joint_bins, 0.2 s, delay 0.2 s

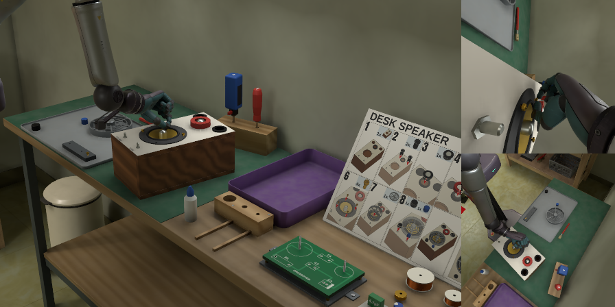R joints 20 63 -12 110 -36 -64 -41, 566 -189 138, 61 -45 -65, 68 71 14, 0, tips 18 35 106, 18 57 108, 7 44 69, -10 41 61, -21 40 55. Torso joints 886. Base. Camera -424 -1495 821, 62 66 -43, 73 -68 1

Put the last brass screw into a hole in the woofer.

128 128 128 128 128 128 128 10 128 128 128 127 129 127 128 128 131 128 127 131 128 128 130 128 128 128 128
